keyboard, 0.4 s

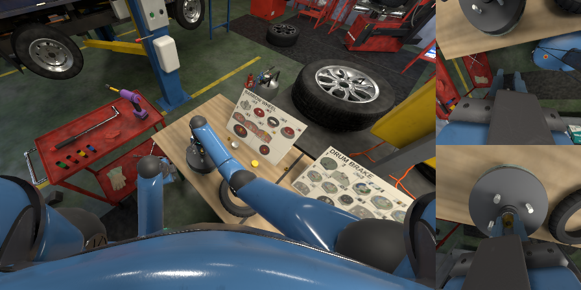R -85 752 439, 0 100 0, 94 0 -35, 23. L -210 673 263, 2 97 25, 33 23 -91, 23. Base. Camera 892, 0 85 53, 100 0 0

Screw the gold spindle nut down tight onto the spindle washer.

R> e45 x23
